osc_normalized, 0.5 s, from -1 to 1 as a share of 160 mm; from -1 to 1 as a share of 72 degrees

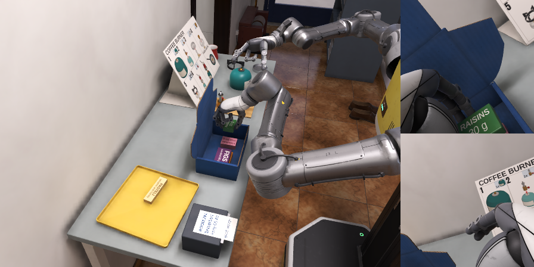R 573 -303 260, 18 85 -50, 98 -21 0, 104, tips 9 -10 133, 26 112 135, 6 113 135, -11 43 71. L 601 -80 115, 0 0 -100, -100 3 0, 35, tips 15 -27 134, 26 -78 135, 7 -78 135, -11 -47 60. Base. Camera 480 854 875, 19 -74 -65, -97 -24 0

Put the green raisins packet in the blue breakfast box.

[0.000, 0.000, 0.000, 0.000, 0.000, 0.000, -1.00, 0.000, 0.000, 0.000, 0.000, 0.000, 0.000, 0.000, 0.000, 0.000, 0.000, 0.000, 0.000, -0.001, 0.007, -0.305, 0.002, 0.001, -0.007, 0.60, 0.000, 0.000, 0.000, 0.000, 0.000, 0.000, 0.000, 0.000, 0.000, 0.000, 0.000, 0.000, 0.000, 0.000, 0.000]
